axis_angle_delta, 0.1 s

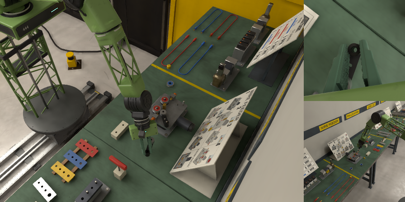R 1037 -256 45, 43 -39 -81, -68 -73 0, 19. Base. Camera 1310 -701 1040, -32 55 -77, 86 51 1

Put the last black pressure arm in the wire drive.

position: 0.2 0.9 2.9; rotation: -0.01 -0.17 0.99 6.6; gripper: 0.0
base: 0.0 0.0 0.0
